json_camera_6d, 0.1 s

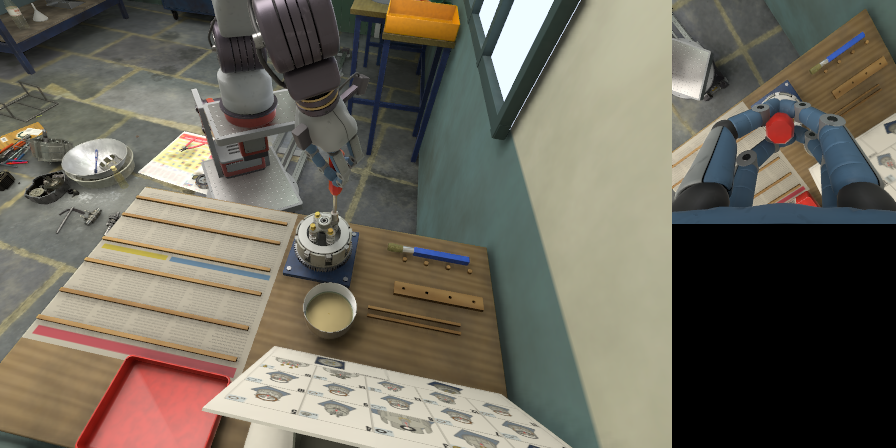R 3 -99 565, 17 45 88, 71 56 -43, 0, tips 20 -9 144, 18 0 144, -18 15 147, -18 7 139. Camera 626, 5 -63 -77
{"arm": {"position": [0.003, -0.099, 0.565], "rotation": [0.681, -0.698, 0.223, 0.711, 0.557, -0.429], "gripper": 0.000, "thumb": [0.020, -0.009, 0.144], "index": [0.018, 0.000, 0.144], "middle": [-0.018, 0.015, 0.147], "ring": [-0.018, 0.007, 0.139]}}

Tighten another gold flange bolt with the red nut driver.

{"arm": {"position": [0.003, -0.102, 0.563], "rotation": [0.689, -0.697, 0.198, 0.700, 0.570, -0.430], "gripper": 0.000, "thumb": [0.018, -0.005, 0.142], "index": [0.018, -0.001, 0.141], "middle": [-0.018, -0.002, 0.140], "ring": [-0.018, 0.000, 0.141]}}
